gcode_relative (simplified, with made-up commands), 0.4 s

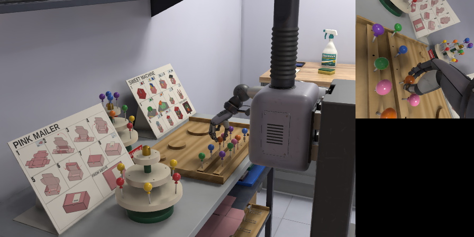R 362 -365 83, 0 0 -100, 80 60 0, 21, tips 12 19 105, 20 52 106, 5 52 106, -8 34 55. Base. Camera -163 1025 676, 43 -84 -32, -90 -44 -3

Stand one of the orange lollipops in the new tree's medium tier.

G91 G1 X-0.2 Y0.2 Z38.1 A0.0 B0.0 C0.0 S3.3
M100 (thumb) 1.7 11.0 -4.0
M100 (index) -0.6 -6.4 -3.1
M100 (middle) -0.8 -6.4 -2.6
M100 (ring) 0.0 0.0 -3.5
